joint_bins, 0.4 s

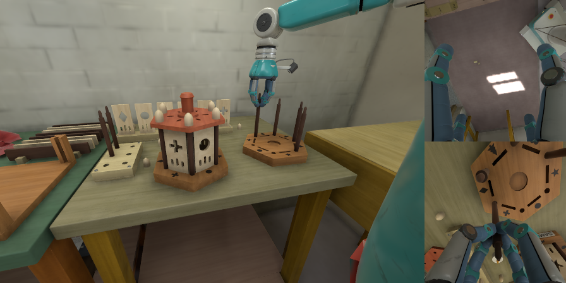R joints 59 94 -65 87 102 -81 -81, 417 -576 145, -1 4 -100, 5 100 4, 6, tips 0 -6 122, 9 0 123, 0 13 123, -10 0 122. L joints 82 88 -54 97 106 -109 122, 421 419 339, 0 1 -100, 0 -100 -1, 126, tips 0 73 123, 73 0 123, 0 -73 123, -73 0 123. Torso joints 428. Base. Head -45 24. Camera 142 -75 258, 64 -65 -42, -71 -70 -1

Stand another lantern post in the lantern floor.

121 125 126 127 126 137 127 0 128 130 127 126 128 126 128 126 126 130 128 127 128 127 128 128 128 128 128 255 128 128 128 128 128 128 128 128 128 128 128 128 128 128 128 128 128 128
